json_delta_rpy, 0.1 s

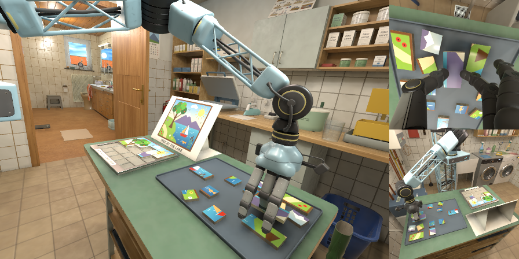R 521 -633 60, 1 0 -100, -97 23 0, 24, tips 0 -24 175, 30 95 176, 0 23 178, -30 99 175. Base. Camera 29 -651 363, 84 48 -26, 51 -86 8

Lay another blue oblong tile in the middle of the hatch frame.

{"arm": {"position": {"x": 2.5, "y": 20.1, "z": 2.9}, "rotation": {"roll": -0.2, "pitch": 0.1, "yaw": 5.7}, "grip": 0.06}}
